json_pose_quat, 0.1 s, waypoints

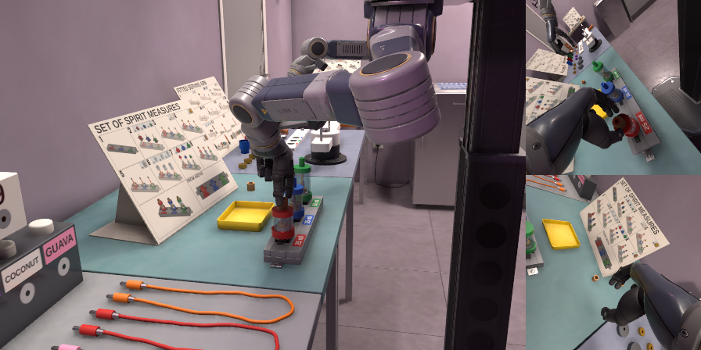R 399 -269 181, 0 1 -100, 82 57 0, 46, tips 15 16 124, 24 77 125, 6 77 125, -10 40 66, -22 39 60. L 301 197 125, -2 0 -100, 0 100 0, 30, tips 15 -24 124, 24 -69 126, 6 -69 125, -10 -40 66, -22 -40 60. Base. Camera 98 1115 447, 24 -93 -28, -97 -24 -4
{"right": {"position": [0.399, -0.269, 0.181], "rotation": [0.003, -0.461, -0.887, -0.004], "gripper": 0.046, "thumb": [0.015, 0.016, 0.124], "index": [0.024, 0.077, 0.125], "middle": [0.006, 0.077, 0.125], "ring": [-0.010, 0.040, 0.066], "little": [-0.022, 0.039, 0.060]}, "left": {"position": [0.301, 0.197, 0.125], "rotation": [0.008, 0.000, -1.000, -0.001], "gripper": 0.030, "thumb": [0.015, -0.024, 0.124], "index": [0.024, -0.069, 0.126], "middle": [0.006, -0.069, 0.125], "ring": [-0.010, -0.040, 0.066], "little": [-0.022, -0.040, 0.060]}, "base": [0.000, 0.000, 0.000]}

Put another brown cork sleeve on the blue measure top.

{"right": {"position": [0.451, -0.269, 0.153], "rotation": [0.003, -0.462, -0.887, -0.004], "gripper": 0.035, "thumb": [0.015, 0.022, 0.124], "index": [0.024, 0.072, 0.125], "middle": [0.006, 0.071, 0.125], "little": [-0.021, 0.039, 0.060]}, "left": {"position": [0.326, 0.217, 0.150], "rotation": [0.004, 0.082, -0.997, 0.003], "gripper": 0.031, "index": [0.024, -0.070, 0.126], "middle": [0.006, -0.070, 0.125], "ring": [-0.010, -0.040, 0.065]}}
